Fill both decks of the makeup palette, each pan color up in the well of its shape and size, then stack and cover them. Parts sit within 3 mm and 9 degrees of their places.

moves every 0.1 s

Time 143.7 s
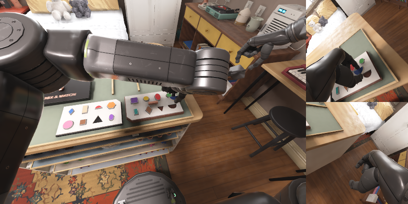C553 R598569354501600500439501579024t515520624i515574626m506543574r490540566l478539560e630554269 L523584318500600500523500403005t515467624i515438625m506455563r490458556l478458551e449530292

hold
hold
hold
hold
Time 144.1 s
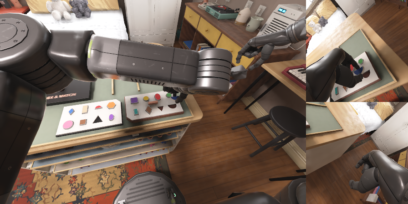C553 R598570354500600499439501579024t515520624i515574626m506543574r490540566l478539560e629554268 L523584318500600500523500403005t515467624i515438625m506455563r490458556l478458551e449530292

hold
hold
hold
L500507499
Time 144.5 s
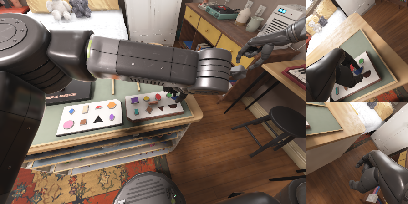C553 R598570354500600499439501579024t515520624i515574626m506543574r490540566l478539560e629554269 L523584318500600500523500403005t515467624i515438625m506455563r490458556l478458551e449530292

L500515498500501500500
L499518498
L499516498
L499510499t502492498r500499500
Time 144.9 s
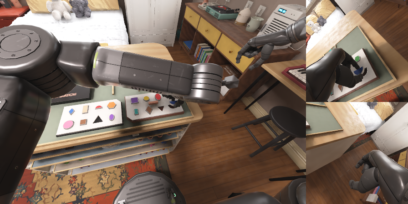C553 R598570354500600499439501579024t515520624i515574626m506543574r490540566l478539560e629554268 L523592318500600500522500402005t515467624i515438625m506455563r490458556l478458551e450534293

hold
hold
hold
L499502498500499500500
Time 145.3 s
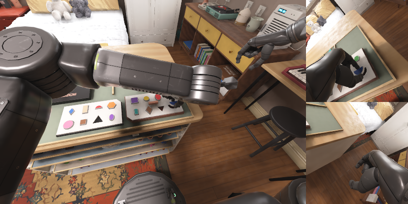C553 R598570354500600499439501579024t515520624i515574626m506543574r490540566l478539560e629554268 L523592318500600500522500402005t516467624i515438625m506455563r490457556l478458551e450535293

L499506499501498500500
L499506499501498500500
L500504499
hold
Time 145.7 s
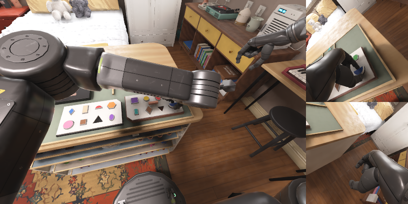C553 R598570354500600499439501579024t515520624i515574626m506543574r490540566l478539560e629554268 L523595318500600501524501403005t516467624i515438625m506455563r490457556l478458551e450536294

L499500499
hold
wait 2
Lt500496499i500504499
L500500499t499500500i500501500
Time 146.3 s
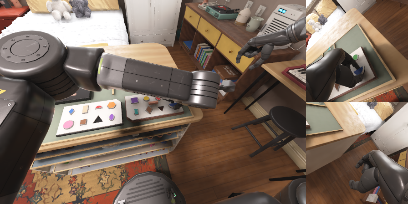C553 R598570354500600499439501579024t515520624i515574626m506543574r490540566l478539560e629554268 L523595318500600501524501403005t516468624i515438625m506455563r490457556l478458551e450536294

Lt500501500i500499500
Lt500502500i500498500
Lt501502500i500497500
L499497499t501502500i500497500
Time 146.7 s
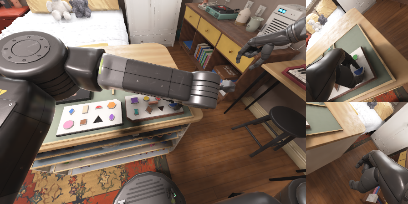C553 R598570354500600499439501579024t515520624i515574626m506543574r490540566l478539560e629554269 L524595318500600501524501403009t516470624i515437625m506455563r490457556l478458551e451536294

L497489500
L494480503t500501500i500498500m500500502r500501502l500501501
L484478513500501500500t499501500m500501506r500502503l500501504e485488498
L472482525500503500500t499501500m500500506r500503504l500501503e473490498
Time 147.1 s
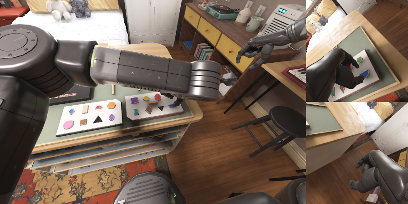C553 R598570354500600499439501579024t515520624i515574626m506543574r490540566l478539560e629554269 L521589321500600501524501403011t516472624i515433625m506456566r490458558l478459552e447533293

L461489535500504500500t499501500m500500503r500501505l501501505e465495498
L456496539500504500500m500500502r500500504l500500503
L458498537500503500500m500500502r500500504l500500503
L465499531500503500500t500501500m500500502r500500502
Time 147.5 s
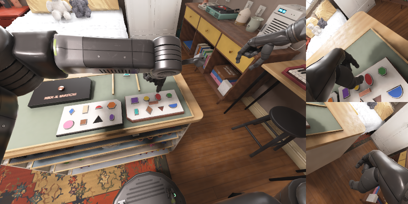C553 R598570354500600499439501579024t515520624i515574626m506543574r490540566l478539560e629554268 L504587336500600500518500402012t515472624i515433625m507456570r490460563l478460557e432533292

L473499524m500500502r500500502
L481499516501502500500m500500502r500500502l501500501
L490499508m500500502
L496499502500500500500m500500502
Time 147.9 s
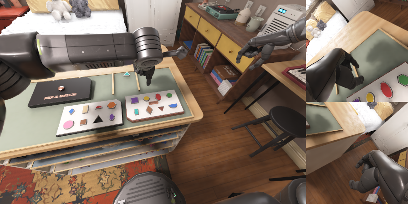C553 R599570354500600499439501579024t515520624i515574626m506543574r490540566l478539560e629554268 L496587344500600501515501401013t515473624i515433625m507456572r490460566l479460559e425535291

Lm500500502l500501501
hold
hold
Lt500501500i500498500m500500501
Lt500509502i500489502m499499512
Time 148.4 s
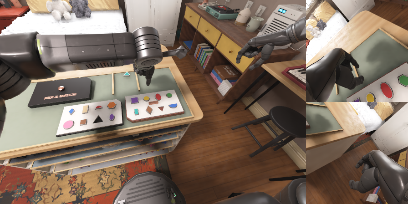C553 R598570354500600499439501579024t515520624i515574626m506543574r490540566l478539560e629554268 L496587344500600500516500401013t515473624i515433625m507457574r490460566l478461560e425535291

Lt500523502i502477502m498487534
Lt500532500i506469500m498461546
Lt500529497i505476498m498443536
Li506485497m502458516
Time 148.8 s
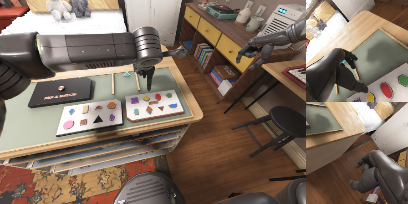C553 R598570354500600499439501579024t515520624i515574626m506543574r490540566l478539560e629554268 L496587344500600500516500401079t515505625i520400626m504420624r490460566l478461560e425535291

Lm502474501
Lm502489499
hold
L497496500t500495501i500506501m500507500
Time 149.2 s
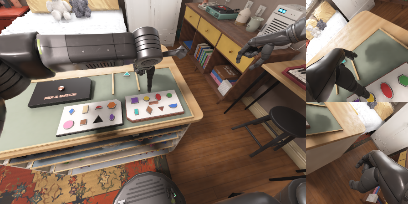C553 R598570354500600499439501579024t515520624i515574626m506543574r490540566l478539560e629554268 L496587344500600500516500401096t515512623i524395624m506394626r490460566l478461560e425535291

L493490504500501500500t500490501i500512501m500512500
L484488513t500487501i500512500m500511500
L472493525500502500500t500487500i500511500m500511500e486501496
L461499535500504499500t500488500i500511500m500512500e480506495
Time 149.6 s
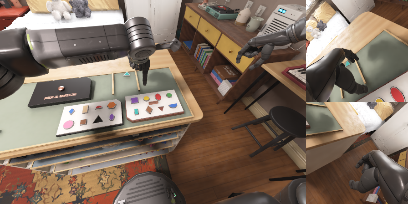C553 R598570354500600499439501579024t515520624i515574626m506543574r490540566l478539560e629554268 L490584350499600500514500401074t515498624i524409625m506408626r490460566l478461560e421534290

L454502541500504499500t500488500i500512500m500512500e480509495
L456508540501504500500t500487500i500511500m500512500e485513497
L461515535501503500500t500489500i500512500m500512500e490516499
L473521524501502500500t500490500i500512500m500513500e495516501
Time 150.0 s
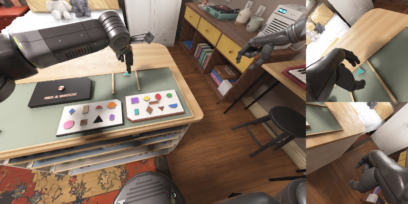C553 R599570354500600499439501579024t515520624i515574626m506543574r490540566l478539560e629554268 L473587367500600500508500400043t515483624i524424626m506424626r490460566l478461560e415539289

L485523512501501500500t500491500i500506500m500506500
L495518503t500492500i500506500m500506500
Lt500498499i500503499m500503499r500500499
Lt500499500i500502500m500503500r500500499
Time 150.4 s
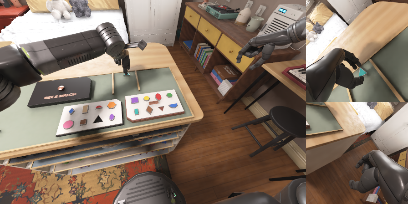C553 R599570353500600499439501579024t515520624i515574626m506543574r490540566l478539560e629554268 L469594370500600500507500400025t515473624i524434625m506433625r490460566l478461560e414543289

Lt500499500i500501500m500501500
L499499499t500494499i500503500m500503499r500500499l501500499
L499500500t500499500i500501500m500501500r500500501l501500500
L498507500i500499500m500499500r500500501
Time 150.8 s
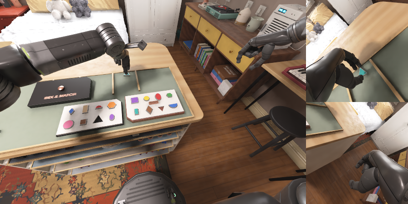C553 R599570353500600499439501579024t515520624i515574626m506543574r490540566l478539560e629554268 L469595370500600500508500400020t515471624i524436625m506436625r490460565l479461559e414544289

L498513499
L498514498499500500500m500499500
L499510498
L499504499
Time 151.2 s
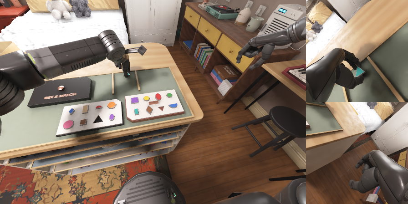C553 R599570353500600499439501579024t515520624i515574626m506543574r490540566l478539560e629554268 L468600370500600499508499400023t515472624i524434625m506434625r490460566l479461560e414547289

hold
hold
hold
Lt500495500i500504500m500505500
hold
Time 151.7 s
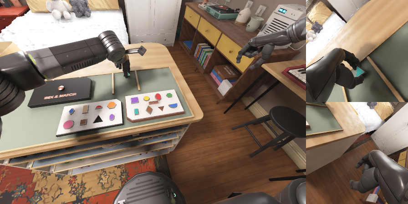C553 R599570354500600499439501579024t515520624i515574626m506543574r490540566l478539560e629554268 L468600370500600500507500400021t515472625i524435626m506436625r490460566l479461560e414547289

Li500505500m500505500
Lt500499500i500506500m500505500
Li500501500m500505500
Lm500506499
Lm500507499
L500501498
